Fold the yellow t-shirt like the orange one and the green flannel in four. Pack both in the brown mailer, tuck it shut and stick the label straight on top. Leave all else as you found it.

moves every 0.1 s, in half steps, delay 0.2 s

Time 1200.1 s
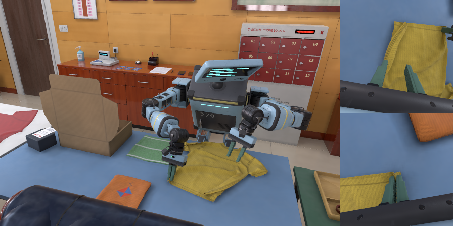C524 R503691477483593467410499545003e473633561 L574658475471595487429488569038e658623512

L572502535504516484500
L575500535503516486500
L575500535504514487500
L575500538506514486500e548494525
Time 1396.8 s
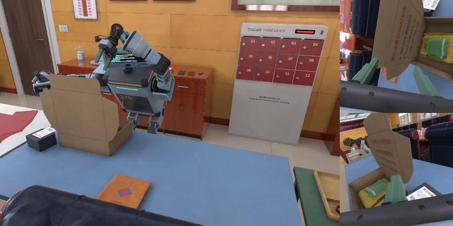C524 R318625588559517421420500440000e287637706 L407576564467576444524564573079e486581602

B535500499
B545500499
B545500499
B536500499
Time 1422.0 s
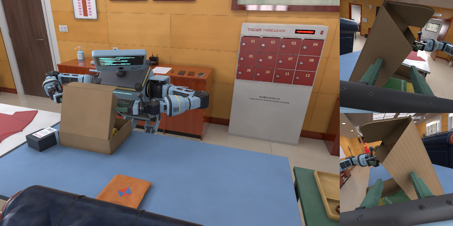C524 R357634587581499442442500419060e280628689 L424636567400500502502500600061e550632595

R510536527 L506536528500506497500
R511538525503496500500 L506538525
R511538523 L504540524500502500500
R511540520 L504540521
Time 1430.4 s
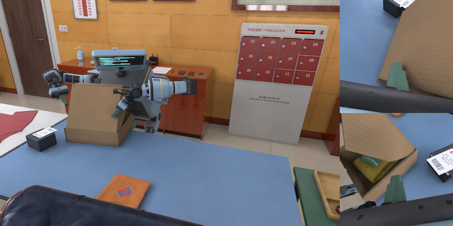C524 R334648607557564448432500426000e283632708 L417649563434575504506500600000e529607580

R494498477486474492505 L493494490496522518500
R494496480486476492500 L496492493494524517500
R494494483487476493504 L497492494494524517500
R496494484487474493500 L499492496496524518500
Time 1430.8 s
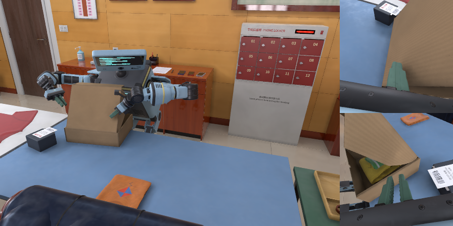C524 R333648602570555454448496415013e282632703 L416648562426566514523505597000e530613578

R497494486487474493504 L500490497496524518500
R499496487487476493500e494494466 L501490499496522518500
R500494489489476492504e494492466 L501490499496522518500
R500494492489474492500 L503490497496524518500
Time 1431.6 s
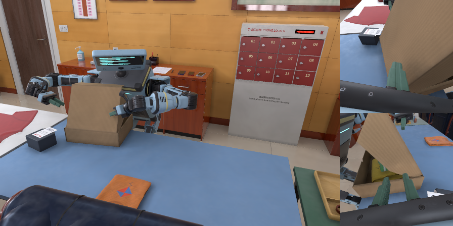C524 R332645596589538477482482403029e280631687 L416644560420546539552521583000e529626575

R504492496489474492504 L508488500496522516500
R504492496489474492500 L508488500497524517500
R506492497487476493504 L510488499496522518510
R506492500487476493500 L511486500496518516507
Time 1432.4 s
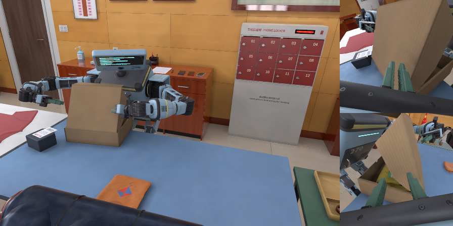C524 R334641595597524509518463409046e282633667 L423637561425528560566541563019e526633573

R510486501490478493515e510494465 L558472535500490506522
R520478497493486496500 L543480542501490504500
R532466493499496499515 L523488548501492504531
R544454490500500500500 L503494557500494506500e537496537
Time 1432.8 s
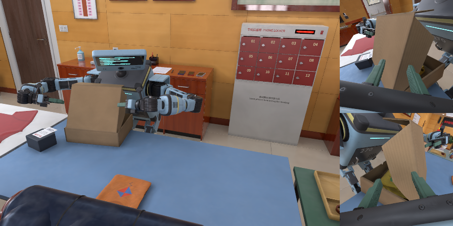C524 R337638595595521522530454416066e284632660 L434632568419524554559543568056e540633583

R548450491 L489498559501494504500e526494528
R531468494 L490498538
L496498513
R499502499 L499502501500500500500
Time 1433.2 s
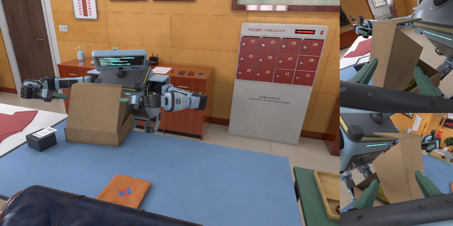C524 R346628593595521522530454416080e285629657 L434630579416522550554545571080e546632589

L500500500
R503500500 L499500499
R516500498 L486500500
R527500496500500500497 L472500503
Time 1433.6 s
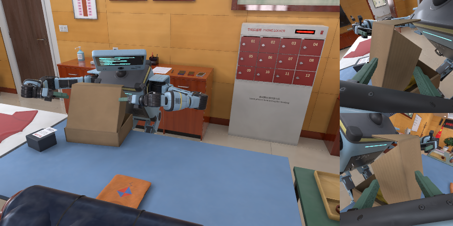C524 R346629593595521522530454416080e285629657 L434630579416522550554545571080e546632589

R530500496 L469500506
R528502497500500500495 L472502506500500500492
R525502500 L476502507
R521502501500500500494 L480504509500500500487
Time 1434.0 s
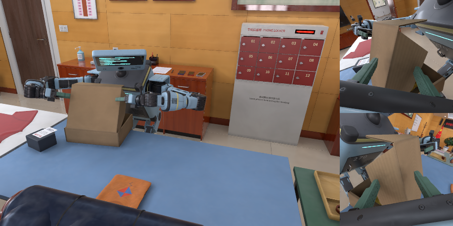C524 R351629592595521522530454416072e285629655 L428630580416522550554545571080e543632586

R517502503 L484504507
R514504503500500500494 L487504507500500500494
R510504504 L493504507
R504502504
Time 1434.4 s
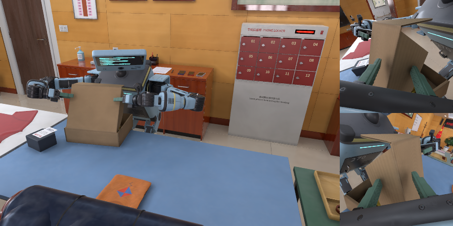C524 R355629592595521522530455416061e285629655 L424631582416522550554545571061e540632584

R501502504 L500502503
hold
R500500500
hold
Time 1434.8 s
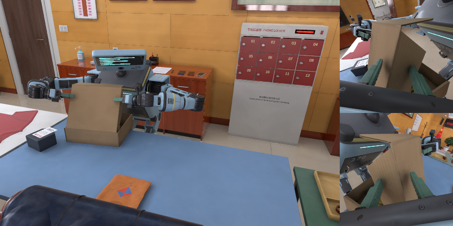C524 R356630593595521522530455416060e285630655 L424632582416522550554545571060e540632584

hold
R503506508494502500497 L500506508493500501497
R503512517489502500500 L502514518487500501500
R503518523484500502500 L503518523484498502500
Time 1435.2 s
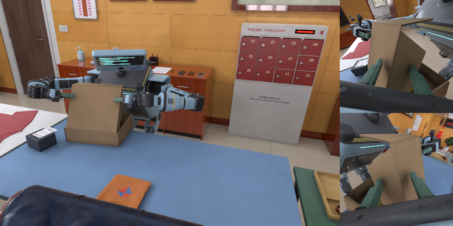C524 R356630594595522522530453417060e285630656 L424632583416523550554546570060e541633584

R504520524483500503500 L503520523483498503500
R504522521483500503500 L502522521483500503500
R504520518483500503500 L502520518483500503500
R503512511 L500512511
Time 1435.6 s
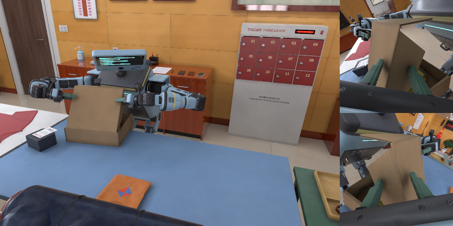C524 R356634598595526519531445422057e283631660 L425636587416526547553555565057e543633586

R501504504497502500500 L499504504497500500500
hold
hold
L500500500
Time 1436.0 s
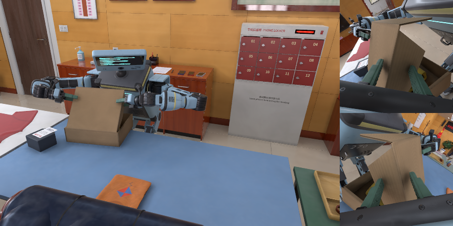C524 R357636600594528517531441426057e282632664 L425638589416529546553559561057e544633588

hold
hold
hold
R503510508492500500500 L500510508493500501500
R504522516484500502500 L500520517484500504500
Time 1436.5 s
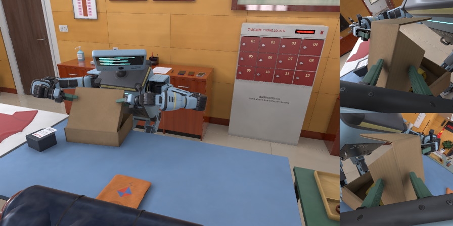C524 R357636600594528517531441426057e282632664 L425638589416529546553559561057e544633588

R504526518483500503500 L502526518482500504500
R503526517483500503500 L502526518482498502500
R503526517482500502500 L500526517482498502500
R504526516480502503500 L500526517483500503500
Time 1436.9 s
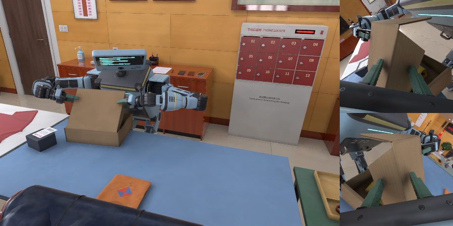C524 R357640603594531515532435432057e282633668 L426642592415531543552565555057e546634590

R504526516482502504500 L502528516483500503500
R503528514483500503500 L502530516482500502500
R501528513482500502500 L501530513482500502500
R503526511484500502500 L501526513483500503500
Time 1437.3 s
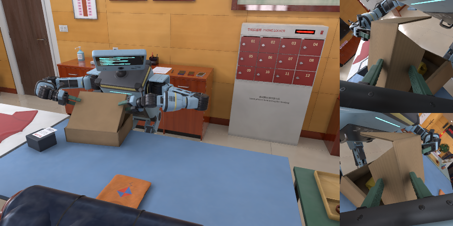C524 R358646607593535510534426441057e281634674 L426647596414535538550573546058e548634593

R501516507490500501500 L500516508
L500506503497500500500
hold
hold
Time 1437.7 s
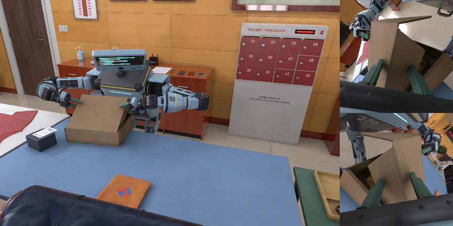C524 R358651609593537506535421451057e280636678 L427652598414537534549579537058e550635595

R503498497 L500500497
R503498497500502500500 L500502494500502500500
R503500494 L500502489
R503500491501504499500 L498500484500502500500
R506500489501506499500 L500500480500504500500
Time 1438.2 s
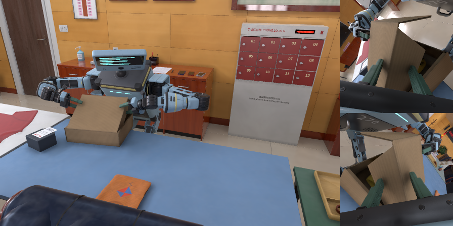C524 R358651609592538506535421450058e280636678 L427653598414538535549579537058e550635594

R506500486e500494494 L500500477500504500500
R507500484499504499500 L501500473500504500500
R507500484499506499500 L501500473500504500500e493496490
R504502490 L500500483500504500500
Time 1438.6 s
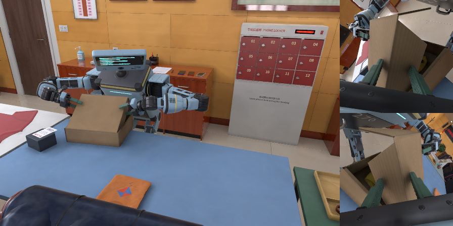C524 R359650606593537504534421449058e280635677 L427652593415538537550579535057e548636592

hold
hold
hold
L499502501
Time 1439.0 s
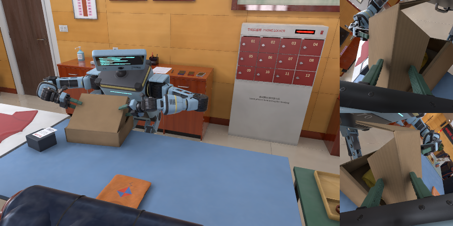C524 R359651605593537502532420449058e280635676 L427652590416538539552579534057e547635591

R500498503506496500500 L499506504504494501500
R499498507507492499500 L499512507506490500500
R500506508499492501500 L499516507500492500500
R501516510490498501500 L499520507492496503500
R501518507489500500500 L500518506489500503500
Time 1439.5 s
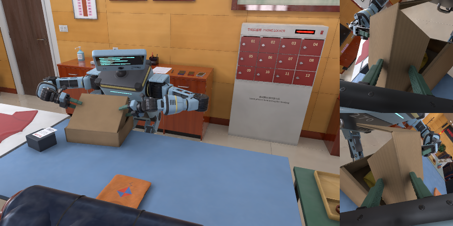C524 R359650605593536505534422447057e280635675 L427654591415537537550578538058e548636593

R500514506492500500504 L500516506490502499505
R493502501 L501512504491504489500
R483490500499502501500 L504508501493508482507
R472484497499506501500 L506506500494512477500
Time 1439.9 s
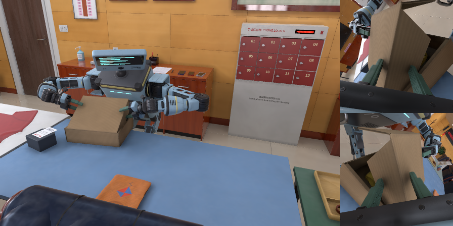C524 R359654607593538504535419454062e280636677 L428658592415540533550580532063e549636593

R462480493500512500488 L508506500494512475505
R449474492501520499500 L511504500494512475500
R441470492499526499479 L511502500494512475506
R441472492500528500500 L511504500494510475500
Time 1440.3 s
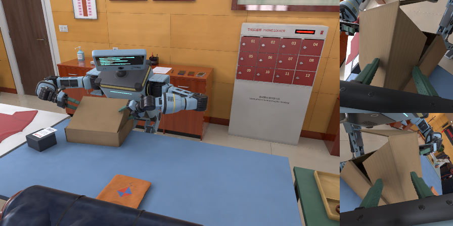C524 R353651607592538500534419452056e280635681 L429659592424553537563573525074e546634590

R448474490500526500484 L510502499494508480500
R458478492500524500500 L506502500496508484500
R467482493500522500500 L503500500499506490500
R482490496 L503500500500502494500
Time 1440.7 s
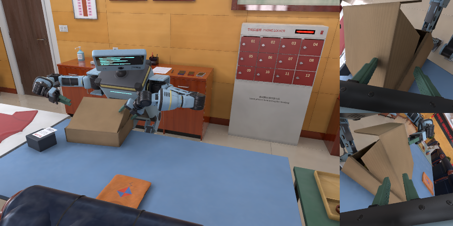C524 R339644604590538479522418446020e280633693 L431659592439568540578561515080e540630584

R494496500500504500500
R500500500
hold
hold
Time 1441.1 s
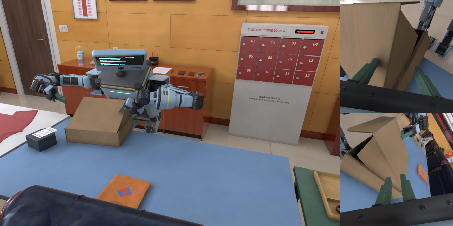C524 R336642604588538472517419445020e281632696 L432659592442570541580558514080e539630583

hold
R501500499
hold
R501500499
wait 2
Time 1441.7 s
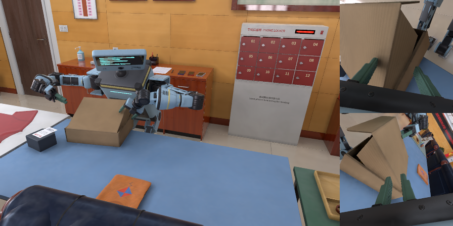C524 R336642604588538472517419445020e281632696 L432659592442570541580558514080e539630583

hold
L499502499
B499500500
L499500496 B497500500
L499500493 B496500500
L497500492e497490497 B496500500
L496500490e491492494 B495500500
L496500487 B494500500
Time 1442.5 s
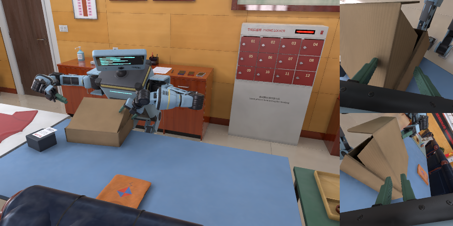C524 R336642605588538472517419445020e281632696 L432659592442570541580558514080e539630584

L496500487 B493500500
L496500484 B492500500
L494500483 B491500500
L494500483 B490500500
